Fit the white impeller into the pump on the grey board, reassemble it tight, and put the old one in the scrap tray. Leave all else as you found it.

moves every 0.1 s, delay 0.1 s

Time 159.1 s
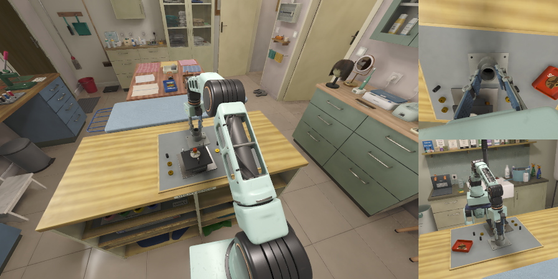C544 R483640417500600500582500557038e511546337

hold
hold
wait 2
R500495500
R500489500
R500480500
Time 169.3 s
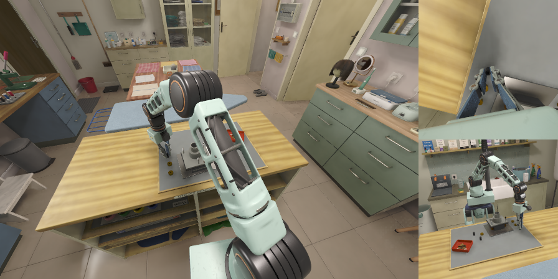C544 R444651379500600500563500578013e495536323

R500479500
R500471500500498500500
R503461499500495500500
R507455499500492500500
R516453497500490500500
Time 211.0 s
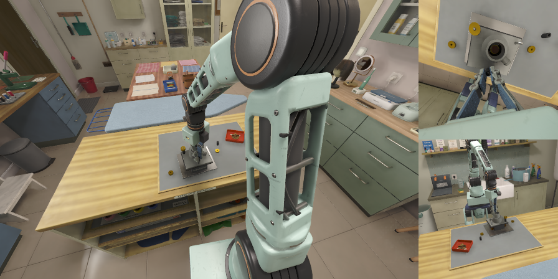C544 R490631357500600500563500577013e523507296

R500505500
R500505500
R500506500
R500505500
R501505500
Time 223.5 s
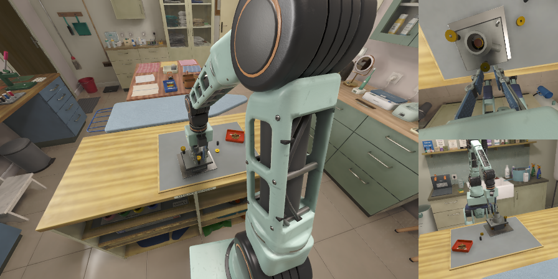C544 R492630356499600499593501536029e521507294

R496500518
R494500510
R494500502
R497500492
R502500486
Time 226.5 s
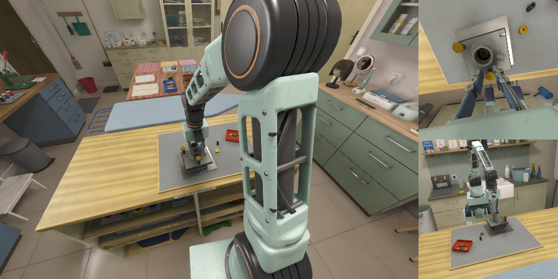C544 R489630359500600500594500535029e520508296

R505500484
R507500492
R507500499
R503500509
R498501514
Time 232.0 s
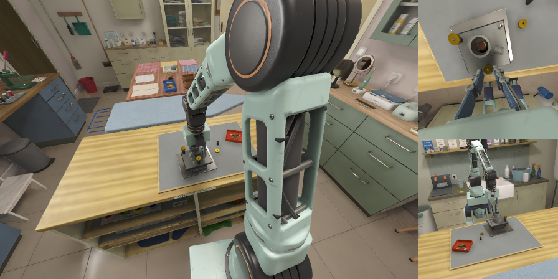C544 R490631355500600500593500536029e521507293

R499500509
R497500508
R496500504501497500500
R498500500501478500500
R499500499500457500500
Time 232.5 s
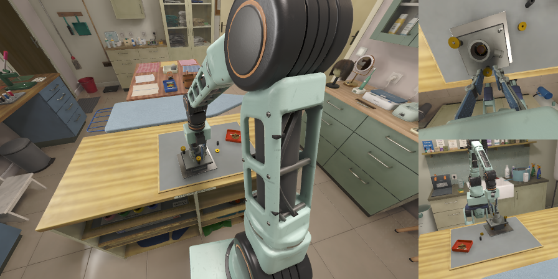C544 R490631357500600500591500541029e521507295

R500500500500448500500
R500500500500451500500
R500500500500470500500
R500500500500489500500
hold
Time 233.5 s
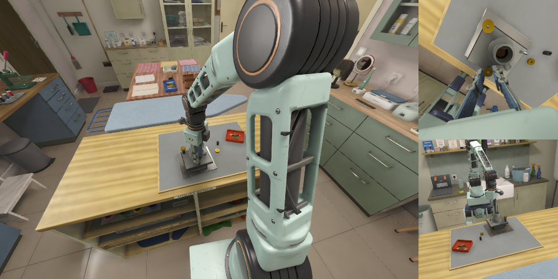C544 R490631357500600500539500592025e523508296

hold
hold
R500500500500503500500
R500500500500515500500
R500500500500527500500
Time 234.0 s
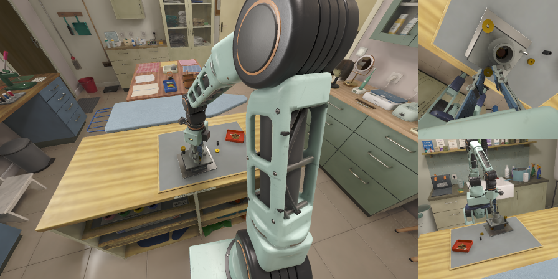C544 R490631357500600500540500592024e523508296

R500500500500533500500
R500500500500533500500
R500500500500494500500
hold
hold
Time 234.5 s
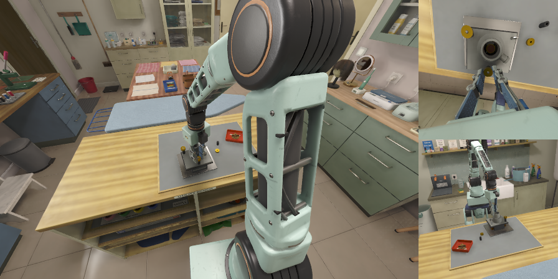C544 R490631357500600500569500572024e522507296

hold
hold
R500500500500505500500
R500500500500511500500
R500500500500514500500
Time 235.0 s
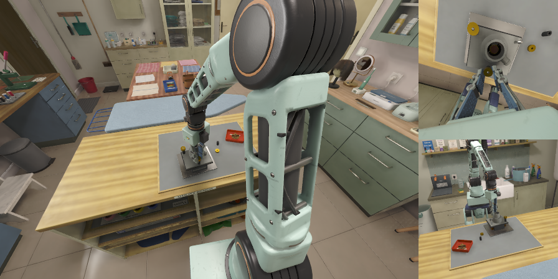C544 R490631357500600500567500575024e522507296

R500500500500515500500
R500500500500515500500
R500500500500516500500
R500500500500516500500
R500500500500515500500
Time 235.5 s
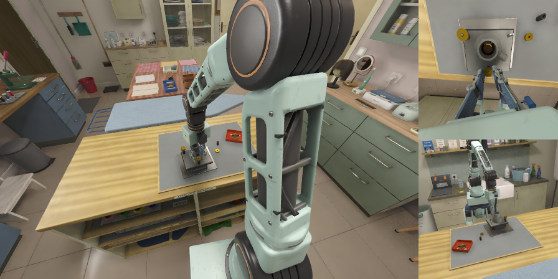C544 R490631357500600500585500553024e521507295

R500500500500510500500
hold
hold
hold
hold
R500500500500502500510
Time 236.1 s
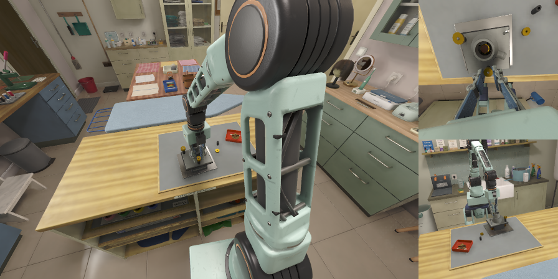C544 R490631357500600500588500547024e521507295

R500500500500502500505
hold
hold
hold
hold
R500495500
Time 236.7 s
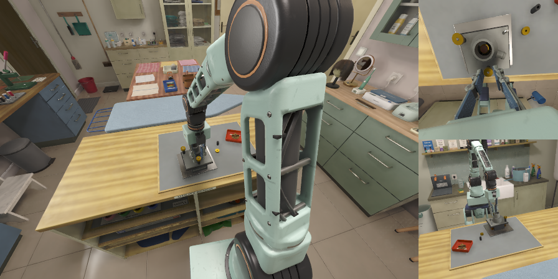C544 R490631357500600500589500545029e521507295

R500488500
R500477501500502500500
R502469503500504500500
R506469512500506500500
R512477521500507500497
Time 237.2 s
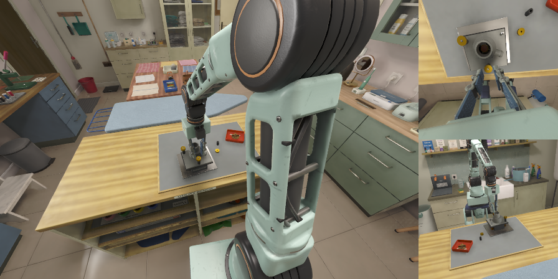C544 R490622358500600500590500543029e522505290

R517488531499508500500
R520496538499509500500
R523501544500510500500
R525502547500511500500
R526506548501511500500
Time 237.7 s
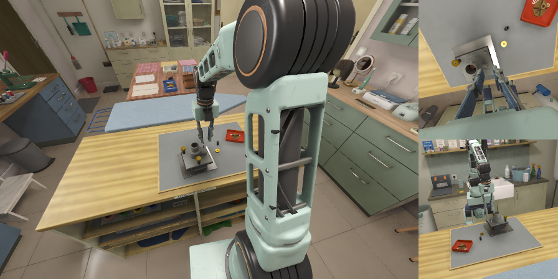C544 R499615375500600499596500528026e523509299

R525512547501511500500
R523522543501511500500
R520532537501510500500
R515541528501510499500
R509544518501509499500
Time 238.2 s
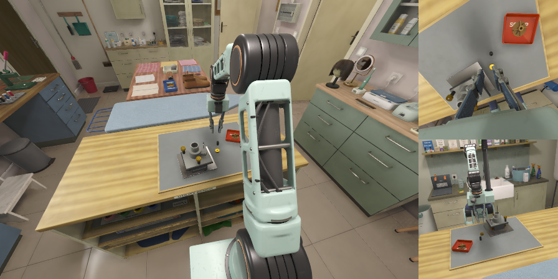C544 R512624399500600499600501508026e524522319

R503540509501508500500
R501532503501506500500
R501521501501504500500
R500513500501503500500
R499506500
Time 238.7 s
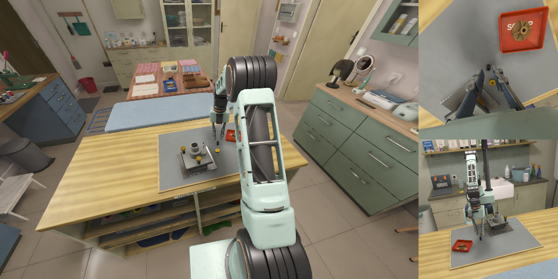C544 R515644405500600500600500494026e523531329

R499502499
hold
hold
R500503499
R500507499
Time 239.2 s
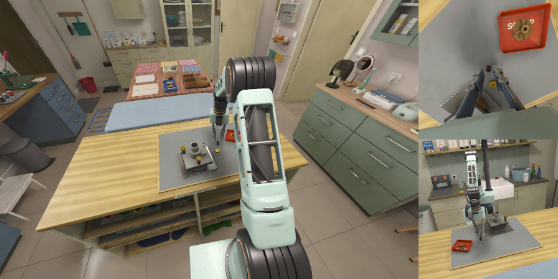C544 R515645404500600500600500493026e523531329

R500511499
R500513500
R500511500
R500507500
R500503500
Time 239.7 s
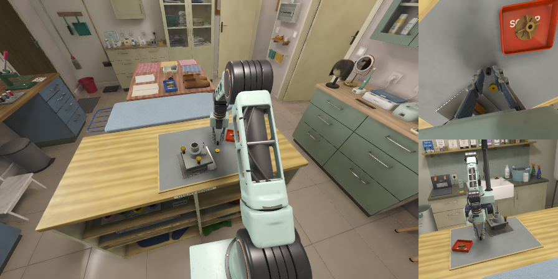C544 R515650404500600500600500493026e523533330

hold
R500500500500500500483
hold
hold
hold
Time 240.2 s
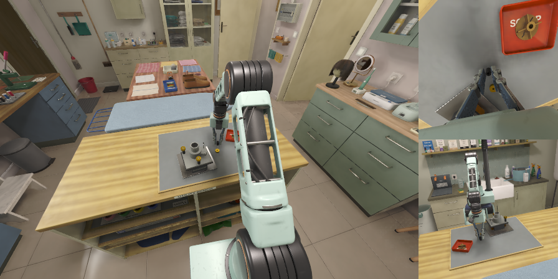C544 R515651404500600500600500493014e523533331

hold
hold
R500500500500500500494
hold
hold
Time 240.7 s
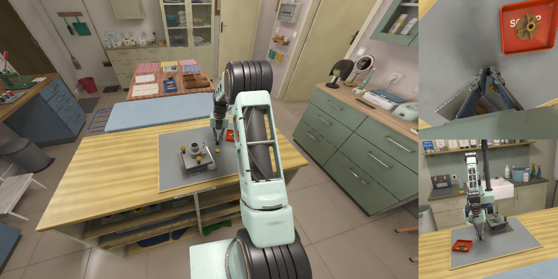C544 R515651404500600500600500493013e523533331

hold
hold
R500495500
R500488500
R500478500
R499469499500501500500
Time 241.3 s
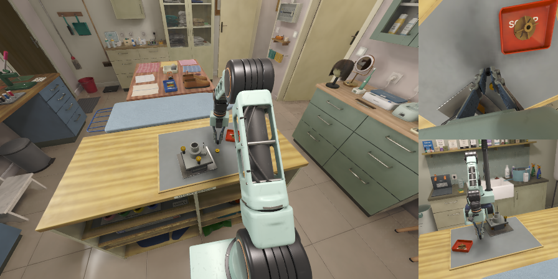C544 R515647404500600500600500493013e523532330

R497459497500502500500
R493453493500503500500
R486453486499504500500
R478458478499504500500
R471470471499504500500
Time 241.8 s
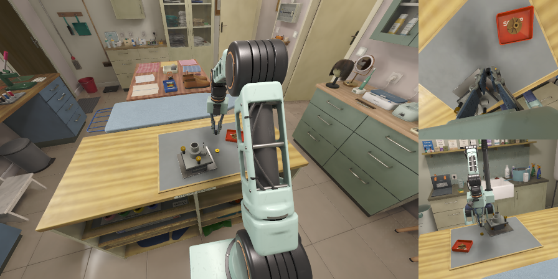C544 R509622398500600500599500487013e521520317

R469483467499504500500
R472495471499503500500
R477502477499503500500
R486507486
R494508494
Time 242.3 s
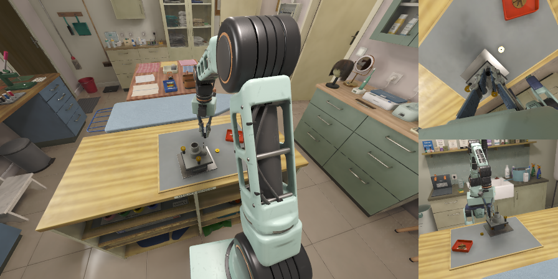C544 R496619384500600500598500481013e517514307

R499505498
hold
hold
hold
R499503499
R498507497
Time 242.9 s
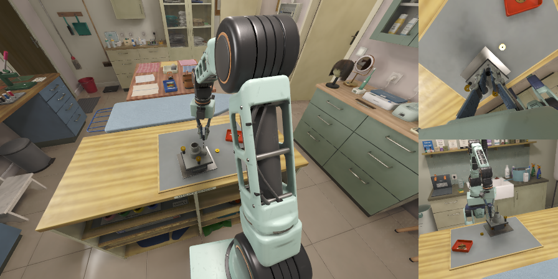C544 R495621384500600500598500481013e517514307

R498508497
R499507499
R500504500
hold
hold
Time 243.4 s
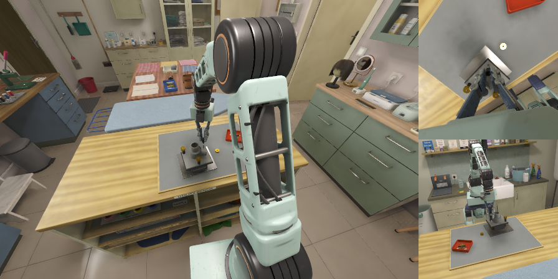C544 R495624383500600500598500481013e517514308

hold
R500500500500501500500
R500502500
R500504500
R500506500
R500506500
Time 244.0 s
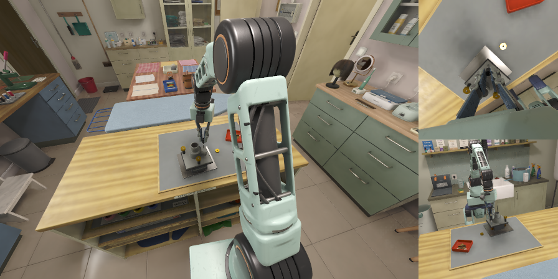C544 R495625383500600500598500481013e517515308

R500505500
R500505500
R500506500
R500506500
R500505500
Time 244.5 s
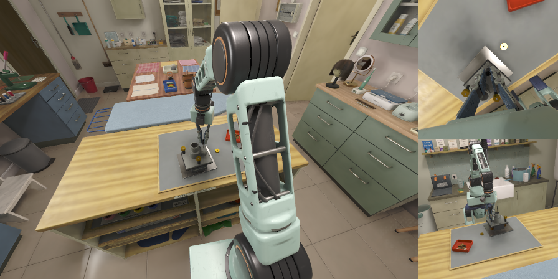C544 R495628383500600500598500481013e516516310

R500505500
R500505500
R500506500
R500506500
R500505500
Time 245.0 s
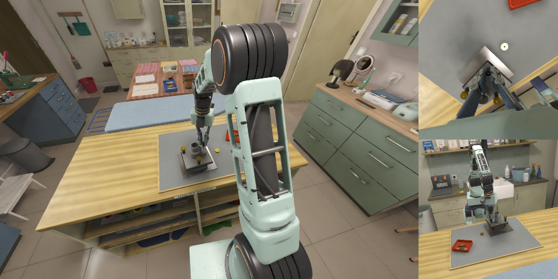C544 R495631383500600500598500481013e516516311

R500505500
R500505500
R500506500
R500505500
R500505500
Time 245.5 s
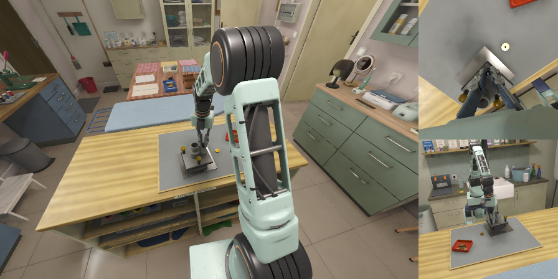C544 R495634383500600500598500481013e515517312

R500504500
R500503500
hold
hold
R500502499500500500513
hold
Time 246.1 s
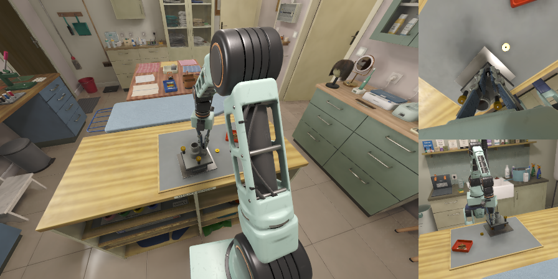C544 R495635383500600500598500481013e515518312

hold
R500500501
hold
hold
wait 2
R500495500
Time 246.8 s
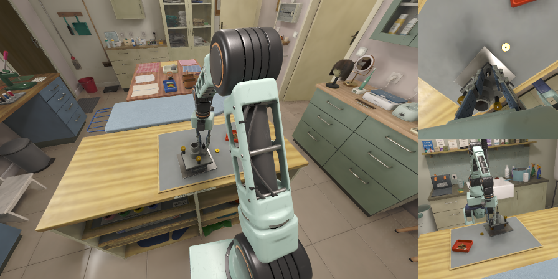C544 R495635383500600500598500481026e515518312

R500488500
R500479499
R501474500
R509478503
R520486508500499500508
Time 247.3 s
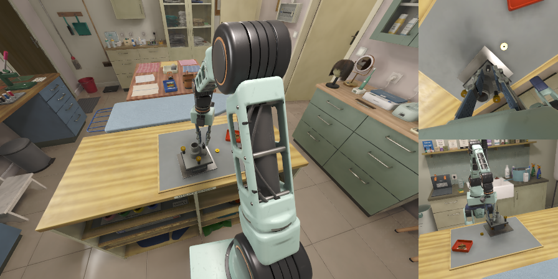C544 R495627383500600500598500481026e516515309

R532499512
R538511513
R532527511
R523538508
R512538505500499499500
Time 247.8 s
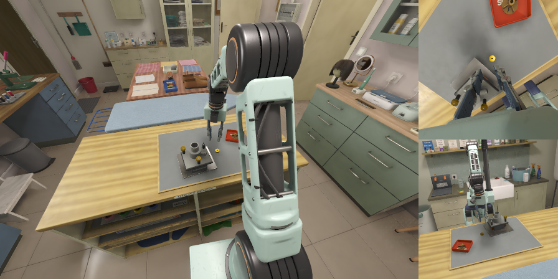C544 R510630388499600500598501481034e521517313

R506532502
R502522500
R500513500501500500500
R500506500
hold
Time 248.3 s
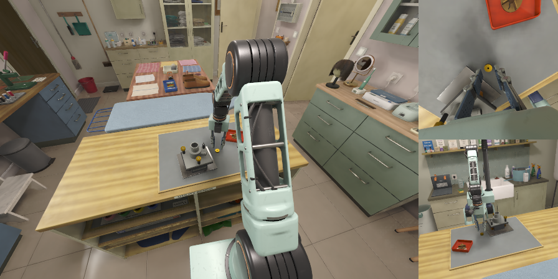C544 R514645390500600500598500482034e522522320

hold
hold
hold
R500504500
R500509500
R500515500
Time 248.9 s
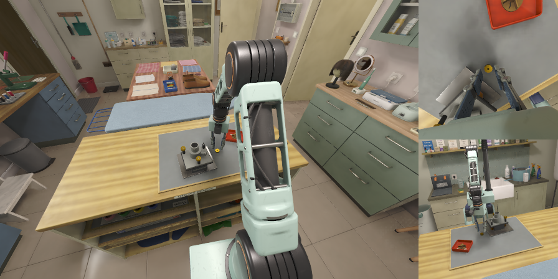C544 R514647390500600500598500482034e522523321

R500517500
R500514500
R500509499
R500504499
hold
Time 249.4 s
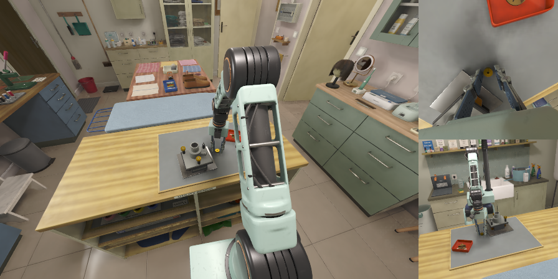C544 R514653390500600500598500482034e521526323

hold
R500500500500500500484
hold
hold
hold
hold
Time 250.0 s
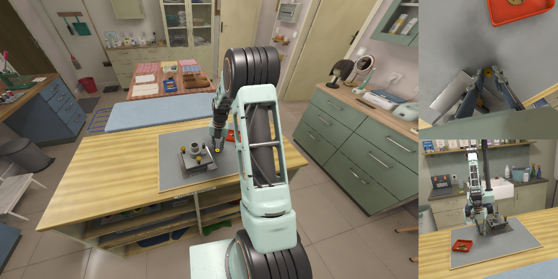C544 R514653390500600500598500482024e521526323

R500500500500500500493
hold
hold
R500495500
R500489500
R500480500
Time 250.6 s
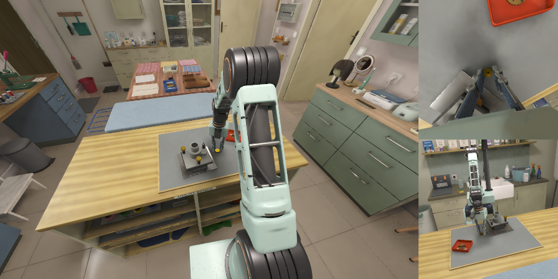C544 R514652390500600500598500482024e521525323

R500472500
R498463500
R496457499
R491453497
R484453495499501500500
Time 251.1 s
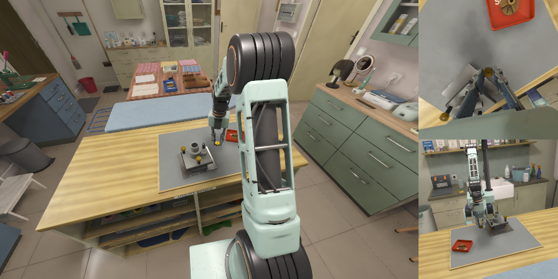C544 R513635389500600501598500482024e522519315

R474462492
R468474491
R468488490
R474500492500501500500
R484507495
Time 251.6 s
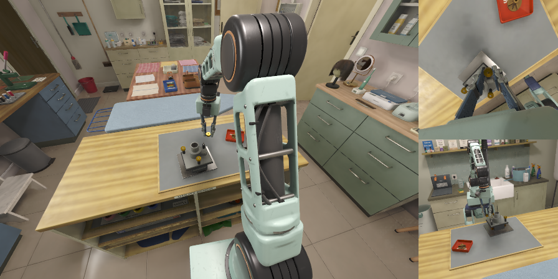C544 R499618385500600500598500481024e518513307

R493508498
R499505500
hold
R500500500
hold
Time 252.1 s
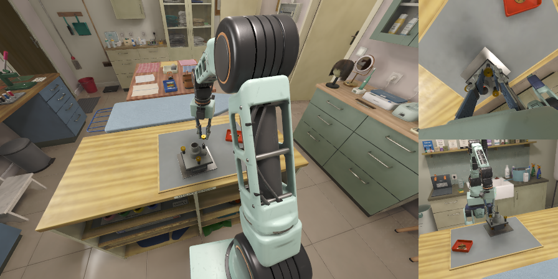C544 R495621384500600500598500481024e517514307

hold
R500503499
R499506498
R498509497
R498510497
R499509498
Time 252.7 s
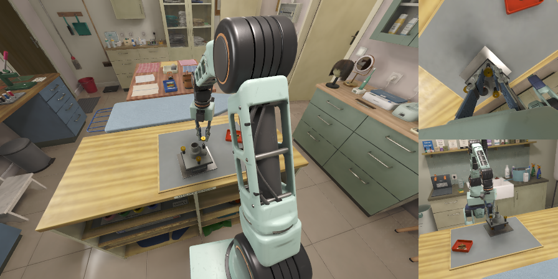C544 R495624383500600500598500481024e517514307

R500506499
R501504500
hold
R500500500
hold
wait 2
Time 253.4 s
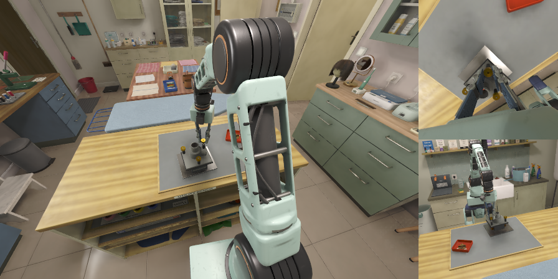C544 R495626383500600500598500481024e516515308

R500501500
R500503500
R500505500
R500505500
R500505500
R500505500
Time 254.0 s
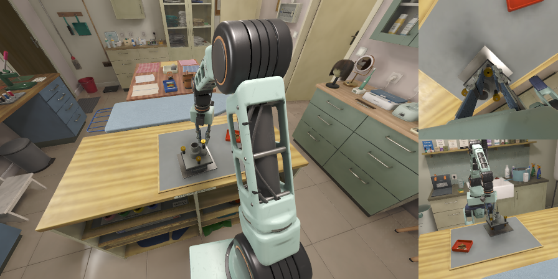C544 R495628383500600500598500481024e516515309

R500505500
R500504500
R500503500
R500500500
hold
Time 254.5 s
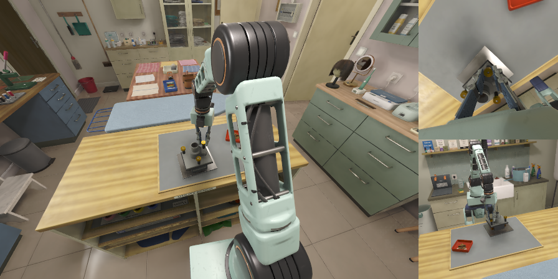C544 R495630383500600500598500481024e516516310

hold
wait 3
R500500500500521500500
R500500500500542500500
R500500500500550500500
R500500500500548500510
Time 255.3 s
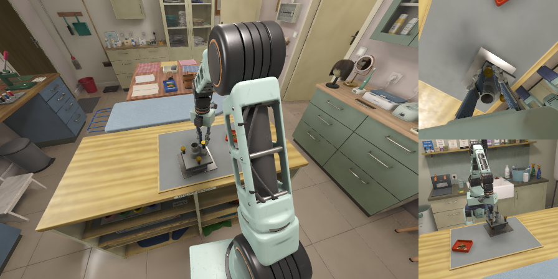C544 R495630383500600500588500452024e514516309

R500500500500530500505
R500500500500510500500
hold
R500501500500498500500
R498500502500492500500
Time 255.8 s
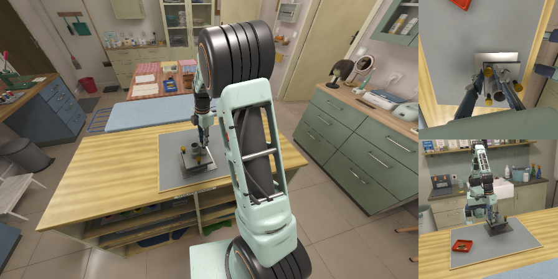C544 R495630383500600500557500418029e511516308

R497500502500486500500
R493500496500484500500
R491500491500486500500
R495500490500491501500
R503500493
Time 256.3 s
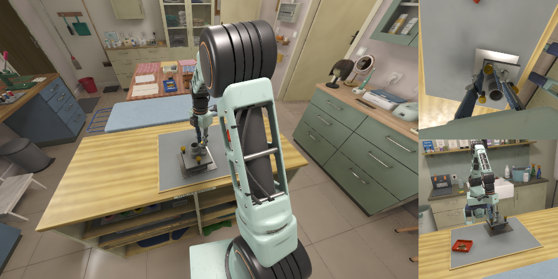C544 R492630381500600500574500432029e511516308

R509500502
R511500509
R514500513
R513500513
R506500511
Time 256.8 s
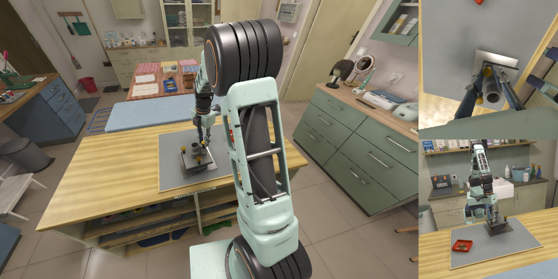C544 R497630383499600500576501435029e514516310

R498500507
R491501498
R488500491
R486500487
R487500487
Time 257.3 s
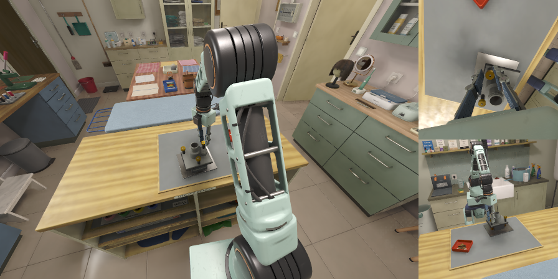C544 R495630384500600500576500434029e512517310

R494500490
R502500493500500500500
R509500501
R511500509
R513500513
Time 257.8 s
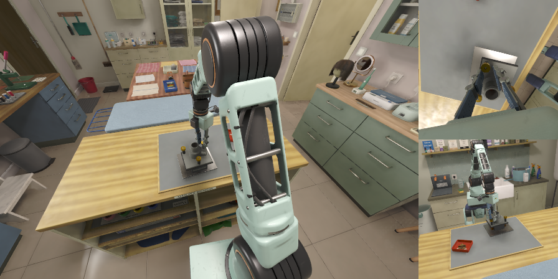C544 R494630381500600500576500435029e513515308

R513500513
R506500511
R498500507
R491501498
R488500491
